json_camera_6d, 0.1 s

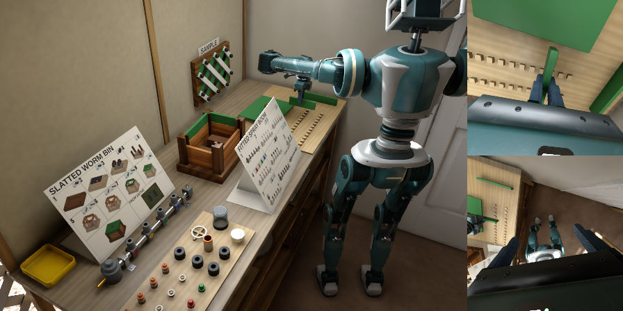R 750 -576 1614, 1 80 59, 100 0 -1, 110. L 344 -280 1851, 1 80 60, 48 -53 70, 11. Base. Camera 1835, -1 -80 -59
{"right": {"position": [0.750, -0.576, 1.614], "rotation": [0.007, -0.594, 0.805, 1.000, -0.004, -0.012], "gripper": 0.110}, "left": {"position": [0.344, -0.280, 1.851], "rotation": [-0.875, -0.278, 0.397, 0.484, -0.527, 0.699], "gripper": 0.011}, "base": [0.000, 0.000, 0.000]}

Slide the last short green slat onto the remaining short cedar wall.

{"right": {"position": [0.750, -0.576, 1.614], "rotation": [0.007, -0.594, 0.804, 1.000, -0.004, -0.012], "gripper": 0.110}, "left": {"position": [0.301, -0.278, 1.824], "rotation": [-0.875, -0.278, 0.397, 0.484, -0.523, 0.702], "gripper": 0.000}, "base": [0.000, 0.000, 0.000]}
